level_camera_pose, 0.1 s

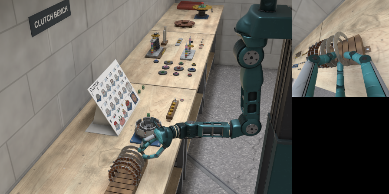R -30 952 1256, -81 56 -20, 47 81 34, 22, tips 0 -19 152, 17 10 153, -17 10 152. Base. Camera 1905, -1 47 88, 100 2 0
R493738564419556480547581534022t500500500i500500500m500500500 B500500500

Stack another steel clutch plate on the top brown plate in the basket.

R493738564419556480547581534019i493496500
